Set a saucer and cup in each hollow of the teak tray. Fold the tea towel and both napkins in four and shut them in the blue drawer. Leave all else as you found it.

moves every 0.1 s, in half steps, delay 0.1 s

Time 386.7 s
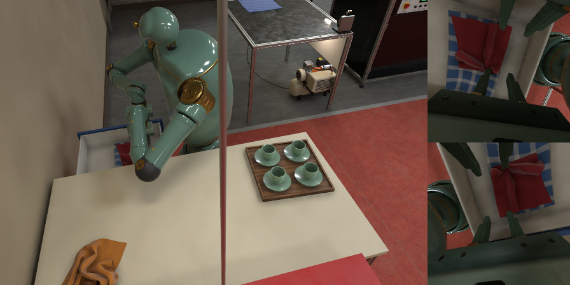C544 R406749530502599485403499476036e364707597 L409749508493597522597502524036e434705427

R485446504506500501500 L495444465491500496500
R485448504506500501500 L494446463491500496500
R486456503506500501500 L495454465493500497500
R488466502 L497464472494500498500
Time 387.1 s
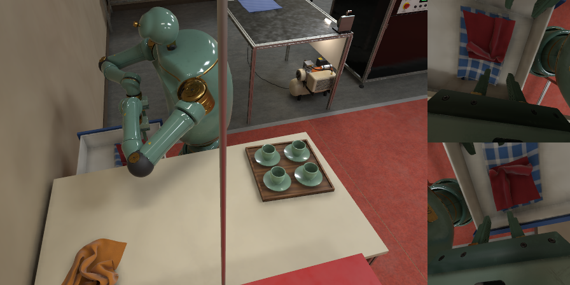C544 R403739531503599489403500476036e358695594 L408739502495599517597500524036e431694423

R493474501504500502500e492478492 L499474482494500499500
R497486503 L499486491
hold
hold
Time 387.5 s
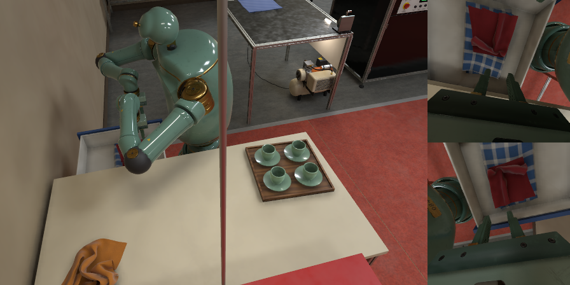C544 R401733531502600491403500476036e356689592 L408733497496599513597501524036e430687420

hold
hold
R497510497502500501504
R492524492504500500510
R490536489504500500500
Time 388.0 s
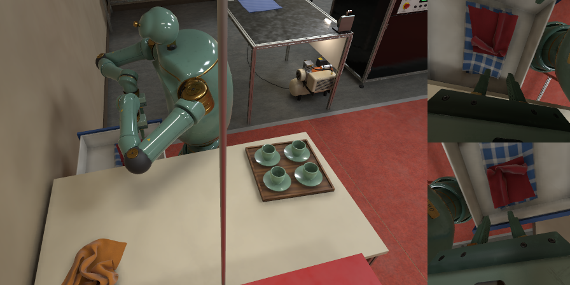C544 R401735531502600493403500476045e356690592 L408733497496599513597501524036e430687420

R486544487504500502506
R484548487506500502500
R484548487506500502506
R484548487506500502500
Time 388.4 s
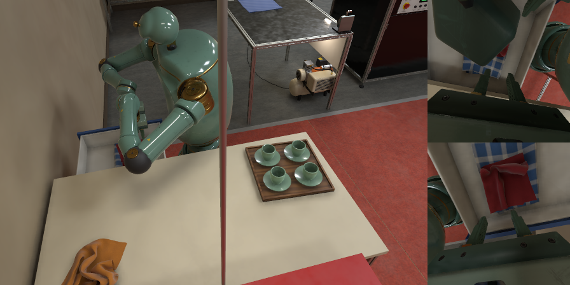C544 R398745528501600497403500476057e358696591 L408733497496599513597501524036e430687420

R486548487506500502500e516536494
R491542492
R493536495
R498532499500500500500
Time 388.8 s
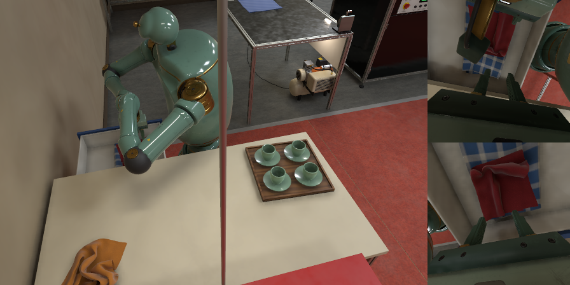C544 R395754526500600500403500476058e361703590 L408733497496599513597501524036e430687420

R500530500
R500530500
R500530500
R501530503
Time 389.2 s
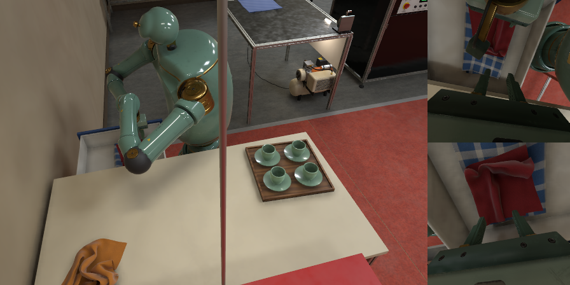C544 R395762525500600500403500476058e364708591 L408733497496599513597501524036e430687420

R502530501
R500528500
R500524500
R500520500
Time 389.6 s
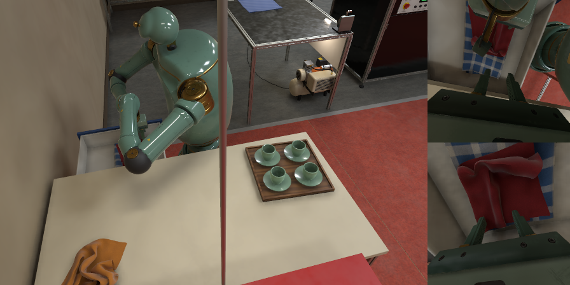C544 R395768525500600500403500476058e367712592 L408733497496599513597501524036e430687420

R502514501
R502506501
hold
hold
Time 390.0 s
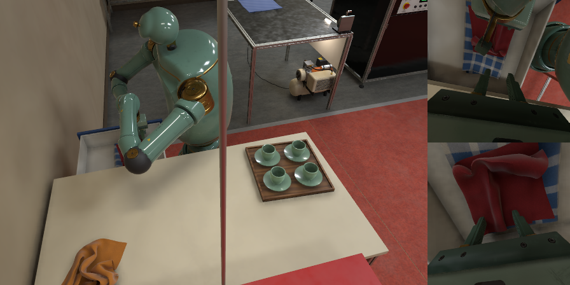C544 R395771525500600500403500476058e368713593 L408733497496599513597501524036e430687420

hold
R500500500
R500502500
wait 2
R502500501
R502502501
hold
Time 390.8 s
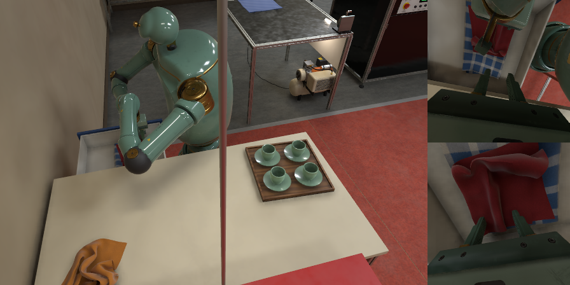C544 R395771525500600500403500476058e368714593 L408733497496599513597501524036e430687420

R500502500
hold
hold
hold
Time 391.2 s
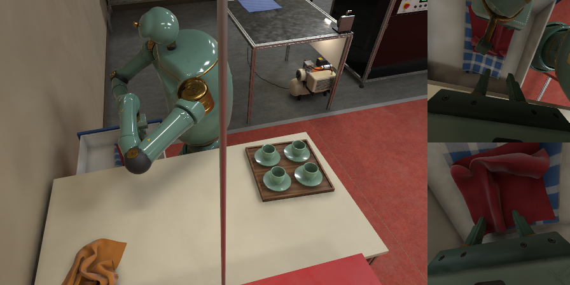C544 R395772525500600500403500476058e368714593 L408733497496599513597501524036e430687420

R500498500500500500506
R498500499
R496502498500498500505
R496502498500496500500
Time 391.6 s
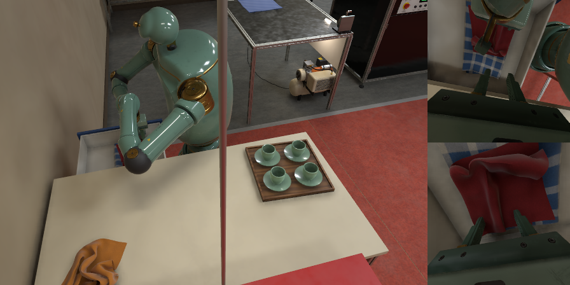C544 R394772525500600500403500476069e368714593 L408733497496599513597501524036e430687420

R494500498500496500505
R494500498500496500500
R496502498500496500504
R496502498
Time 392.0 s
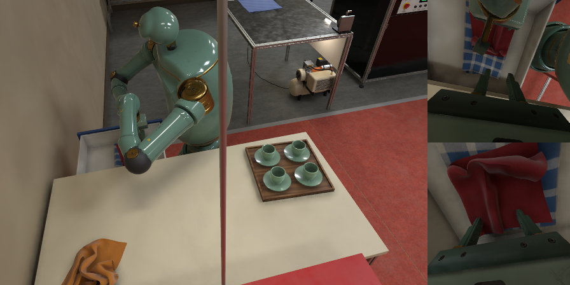C544 R393772525500600500404501473078e368714593 L408733497496599513597501524036e430687420

R494500498499498502505
R494500498499496502500
R497502497500496500504
R497502497
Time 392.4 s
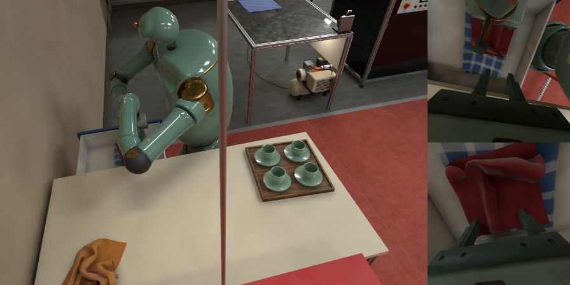C544 R392773524500600500405500470087e368714593 L408733497496599513597501524036e430687420

R496502498500496500505
R494502498
R496502498500498500500
hold
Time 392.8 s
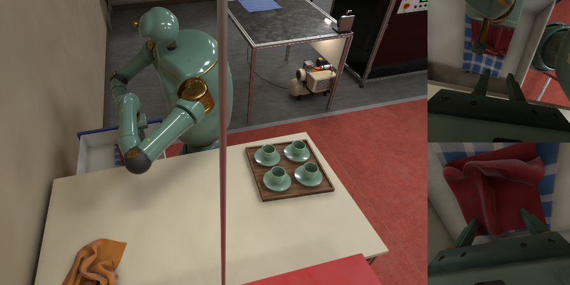C544 R391773523500600500405500468092e368714592 L408733497496599513597501524036e430687420

hold
hold
R500500500
R500502500
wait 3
